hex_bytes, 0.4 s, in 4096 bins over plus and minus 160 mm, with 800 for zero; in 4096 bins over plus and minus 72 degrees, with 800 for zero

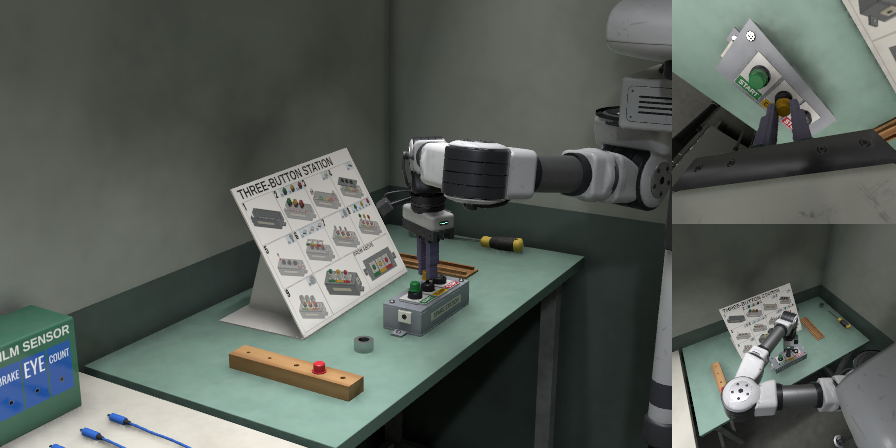R 165 582 1692, 1 100 0, -43 1 90, 18. Camera 675, 0 28 96, 100 1 0

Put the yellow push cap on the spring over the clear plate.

7FD7FD82C7FB80A800DFA
